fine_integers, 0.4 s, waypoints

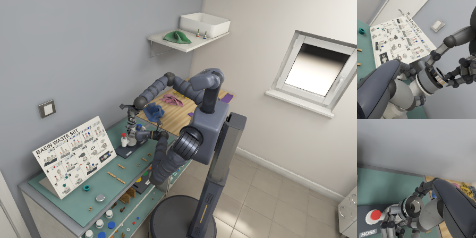R 523 -46 252, 1 0 -100, 74 -68 0, 50, tips 16 14 124, 24 78 126, 7 79 126, -10 42 56, -22 41 51. L 517 -45 185, 94 -34 -9, -34 -94 0, 36, tips 15 -21 125, 24 -73 125, 6 -73 125, -10 -43 56, -22 -42 51. Base. Camera -96 983 1131, 23 -79 -57, -92 -37 14
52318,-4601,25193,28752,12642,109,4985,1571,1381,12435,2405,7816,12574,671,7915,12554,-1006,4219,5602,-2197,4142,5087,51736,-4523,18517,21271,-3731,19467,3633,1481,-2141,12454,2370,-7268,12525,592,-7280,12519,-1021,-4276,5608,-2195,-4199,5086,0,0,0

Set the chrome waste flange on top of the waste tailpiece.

52303,-4722,25289,28810,12534,76,3515,1674,2480,12335,2305,7217,12474,671,7314,12455,-1053,4169,5660,-2164,4141,5076,51741,-4620,18520,21281,-3745,19473,2180,1611,-3839,12112,2281,-6362,12342,642,-6487,12283,-1055,-4225,5591,-2130,-4117,5153,0,3,-1
